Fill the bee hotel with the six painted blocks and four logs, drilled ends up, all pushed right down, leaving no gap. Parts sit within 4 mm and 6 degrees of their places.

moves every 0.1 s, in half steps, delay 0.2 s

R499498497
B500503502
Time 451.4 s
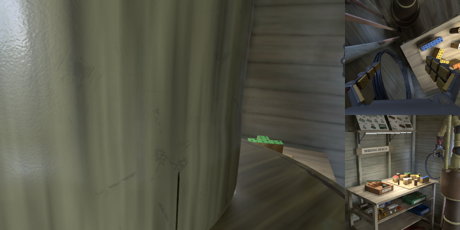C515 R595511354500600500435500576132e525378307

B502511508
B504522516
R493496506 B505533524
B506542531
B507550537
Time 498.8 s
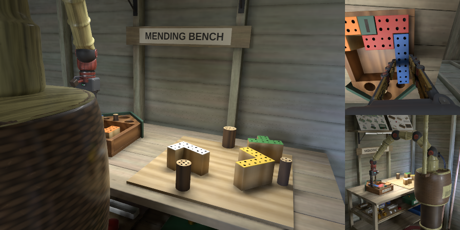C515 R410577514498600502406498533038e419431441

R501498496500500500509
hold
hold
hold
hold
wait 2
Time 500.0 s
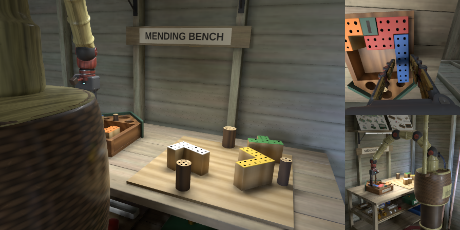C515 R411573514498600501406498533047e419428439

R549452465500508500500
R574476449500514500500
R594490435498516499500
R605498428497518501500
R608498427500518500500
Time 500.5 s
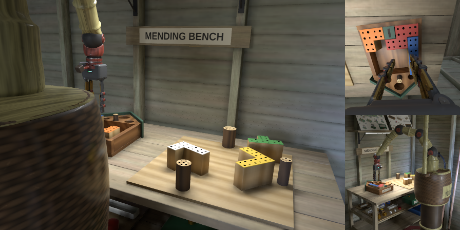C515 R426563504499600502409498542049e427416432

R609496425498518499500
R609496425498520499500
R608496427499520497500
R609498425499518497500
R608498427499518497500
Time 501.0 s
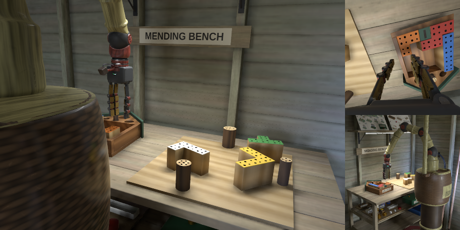C515 R455563485498600502418497557053e444409423

R608496427498518499500
R608496427498518499500
R609498425499518497500
R609498425499520497500
R610496428498520499500
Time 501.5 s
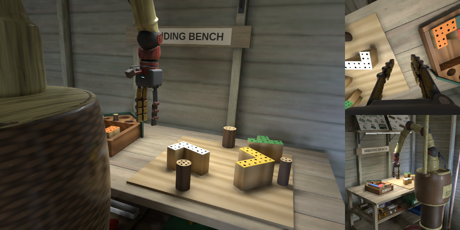C515 R485563466499600502429498570053e461406413

R612496428499518497500
R610498428499518497500
R610498428499518497500
R609496429499518497500
R610496428498518499500
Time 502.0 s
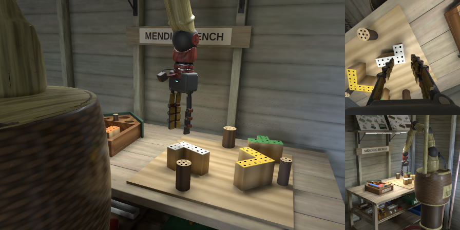C515 R514563447499600502443498582053e478406402

R608498427498520499500
R609502429499518497500
R607506429497514497500
R599510434497508497500
R585512444499504497500
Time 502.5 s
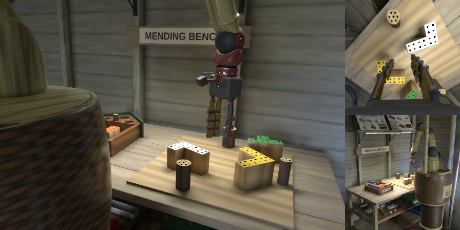C515 R544564428499600501457498590053e494410391

R565512458
R542506473
R520502486
R506498496
hold
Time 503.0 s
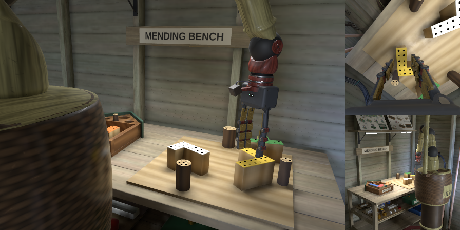C515 R560567418499600501458499591053e503416386

hold
hold
hold
R496498500
R494496500
hold
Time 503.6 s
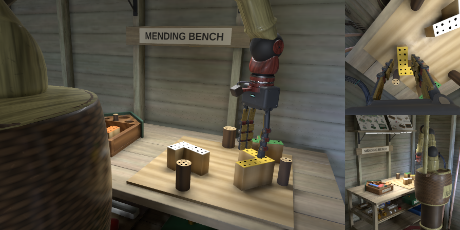C515 R560567418500600501458499591053e503416386

hold
hold
R498510499
R498524499500502500500
R498536499
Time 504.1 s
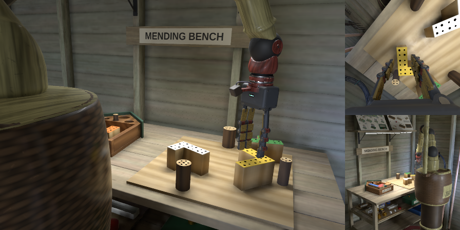C515 R560568418500600501458499591053e503416386

R500536500501500498500
R496532499
R496522499
R496510499
R496502499
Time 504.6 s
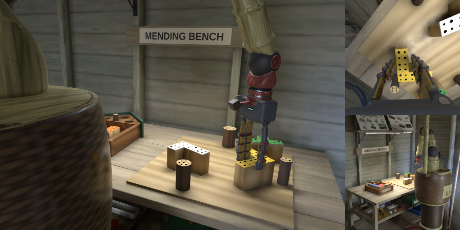C515 R560578418500600501459499591053e506423388

hold
R498496499500500500476
hold
hold
hold
hold
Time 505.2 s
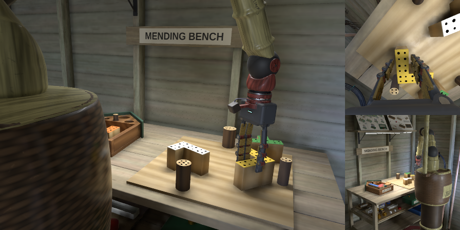C515 R560579418500600501459499591052e506424388

hold
R496496499
hold
hold
hold
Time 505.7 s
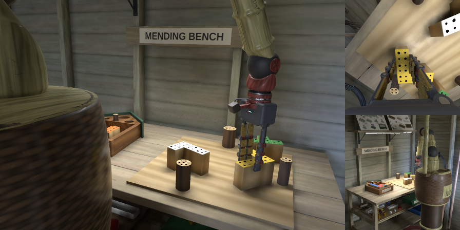C515 R560578418500600501459499591038e506424388

hold
R496482499
R498462499
R500428500
R498402499
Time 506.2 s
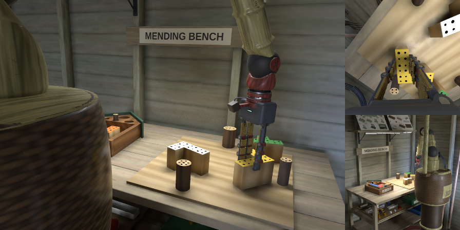C515 R560575418500600501459499591038e505421388

R497390503501498498500
R489398507500494500500
R470426523500484500500
R450456543500470500500
R426480562500456500500
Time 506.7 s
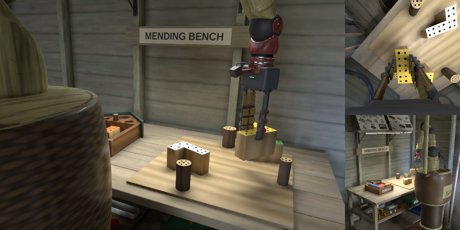C515 R557552420500600501453499588038e495405384

R410490576502446501500
R400494580502442501500
R397496582502440501500
R397496582502440501500
R399496582502440501500
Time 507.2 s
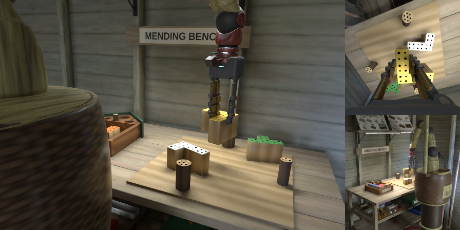C515 R534550440500600500417500556038e482401394

R399496582502438501500
R399496582502438501500
R399496584502440501500
R399496584501440503500
R401496583503438503500
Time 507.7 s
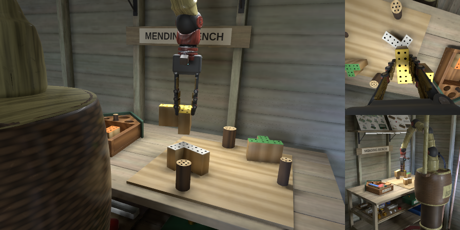C515 R507550462501600500400501503038e468401406

R401496583504438501500
R401496583504440501500
R401498583502440501500
R401498583501438503500
R401496583503438503500
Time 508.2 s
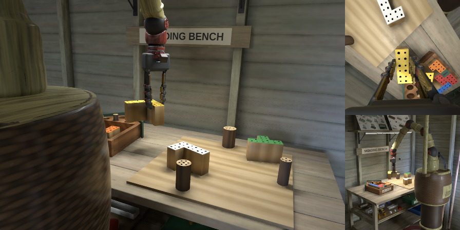C515 R479550484501600499414500448038e454404417

R404496582503440503500
R404496582504440501500
R404496582502446501500
R408496577501454503500
R419498568503472503500
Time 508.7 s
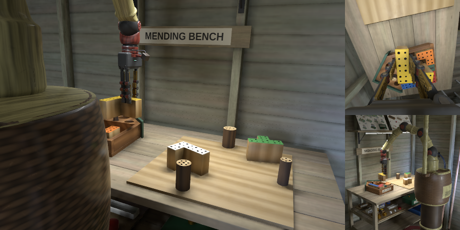C515 R453551507501600499455500411038e440412429

R436504553504488501500
R461510530
R485514512
R499508502501502503500
hold
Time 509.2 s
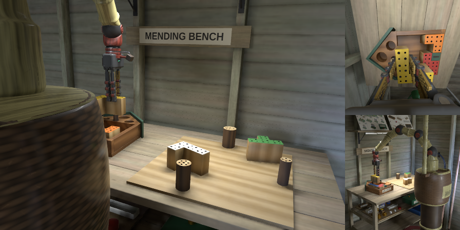C515 R437554520500600500467501406038e433419436

hold
hold
hold
hold
R501494496
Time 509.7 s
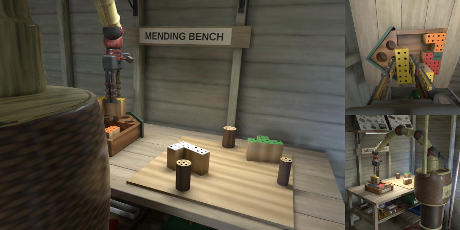C515 R438554520500600500467500406038e433420436

R504494495
hold
hold
hold
R501500498
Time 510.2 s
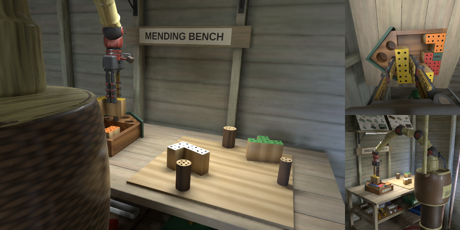C515 R438554519500600500467500406038e433419436

R503506499
R503510499
R503512497
R501514496
R501514496
R501516496
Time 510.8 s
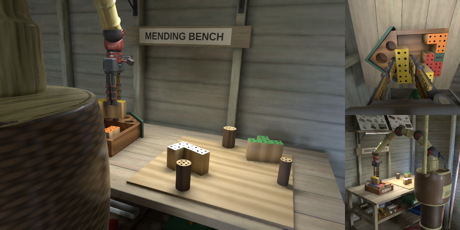C515 R438558520500600500467500406038e433422438

R501520496
R501522496
R500524496
R500532496
R501536498
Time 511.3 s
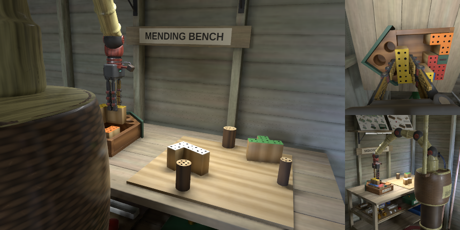C515 R438565520500600500467500406038e434427440

R501538498
R501536496
R500526496
R501514496
hold
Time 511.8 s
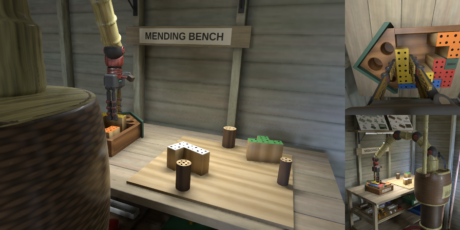C515 R438576520500600500467500406038e434434443

hold
hold
R501498496500500500510
R500498496500500500509
hold
hold
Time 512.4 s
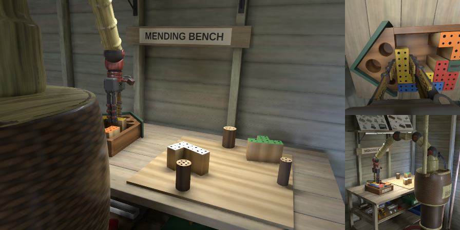C515 R438577520500600500466500406038e434435443

hold
R501496498
R501488498
R503476499
R503456497
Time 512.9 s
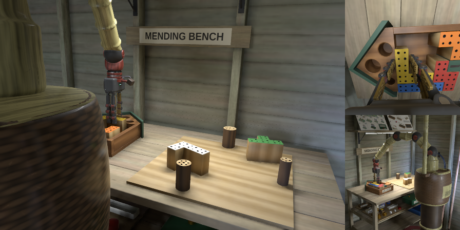C515 R438577520500600500467500406047e434435443

R504438495500504500500
R509436486500518500540
R522452474500538500540
R533472461498558499540
R543486454498572499540
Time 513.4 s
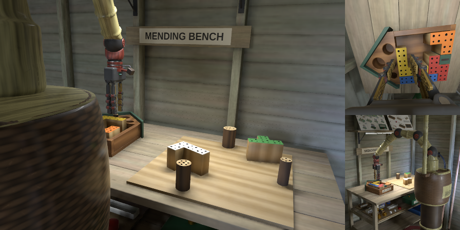C515 R440564517500600501453501411047e435424438

R544494450500580500540
R547498447500582500536
R545496446500582500500
R545496446498584499500
R545496448498584499500
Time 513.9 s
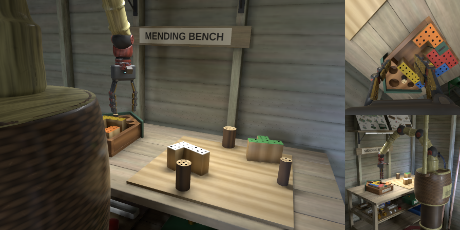C515 R452563505500600501406500465082e441418432

R547496449500582500500
R545498446500582500500
R547494449500582500500
R547496449498582499500
R545498448498582499500
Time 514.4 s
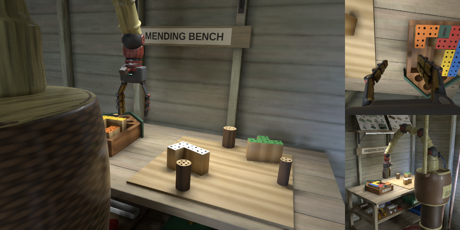C515 R465563492500600501409499541092e448413426

R545496448498582499500
R547496449500582500500
R547496447500582500500
R545496446498582499500
R545496448498582499500
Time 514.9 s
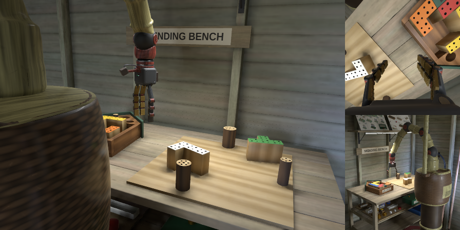C515 R477563478499600501464499593092e456409419

R546498451500582500500
R547498447500582500500
R549498441498582499500
R555502437498578499500
R562508429500570500500
